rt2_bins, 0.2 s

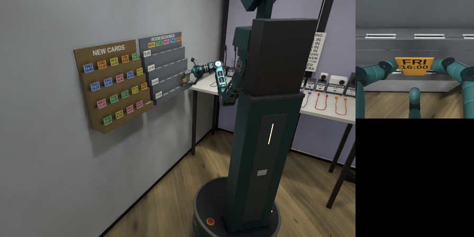R 621 185 898, 57 59 -57, 42 -81 -41, 55, tips 0 -37 152, 32 18 152, -29 17 152. Base. Camera -864 528 1367, 87 -16 -46, -19 -98 -1

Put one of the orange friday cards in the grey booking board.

0 156 107 128 128 128 128 167 128 128 128 128 128 128 128 128 128 128 128 128
